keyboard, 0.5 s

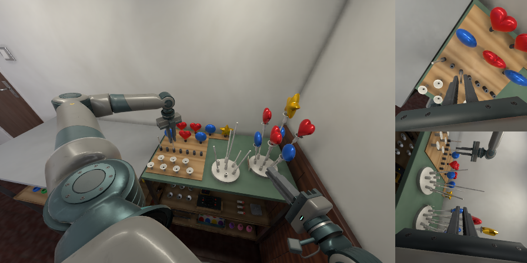R 264 410 283, -21 12 97, -2 -99 12, 9. L -154 538 601, 0 100 0, 82 0 57, 17. Base. Head 46 38. Camera 650, 0 62 79, 100 0 0

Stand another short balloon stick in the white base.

L> r23 x17
